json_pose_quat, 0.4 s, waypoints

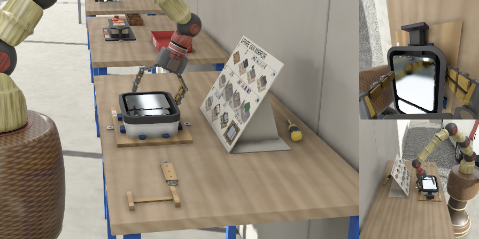R 570 83 72, -40 16 -90, 84 -32 -43, 132. Base. Camera -338 -1538 658, 50 80 -33, 85 -53 1
{"arm": {"position": [0.570, 0.083, 0.072], "rotation": [0.186, -0.803, -0.553, 0.123], "gripper": 0.132}, "base": [0.000, 0.000, 0.000]}

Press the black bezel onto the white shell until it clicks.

{"arm": {"position": [0.572, 0.082, 0.066], "rotation": [0.186, -0.802, -0.553, 0.127]}}
